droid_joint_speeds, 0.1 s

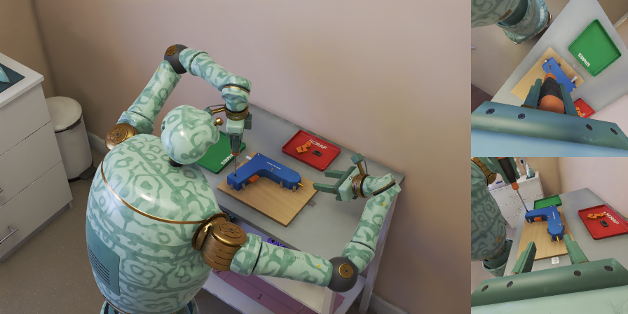R joints 83 46 -52 81 -80 105 -104, 565 -165 123, -24 88 -41, 96 27 -1, 56. L joints 134 24 -81 114 -102 121 8, 407 58 199, 0 0 -100, 70 71 0, 31. Torso joints 149. Base. Camera -444 -1041 1514, 43 56 -70, 79 -61 0

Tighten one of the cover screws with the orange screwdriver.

[0.00, 0.00, 0.00, 0.00, 0.00, 0.00, 0.00, 0.50, 0.10, 0.02, -0.08, 0.05, 0.15, -0.15, -2.12, 1.00, 0.000, 0.000, 0.000, 0.00]
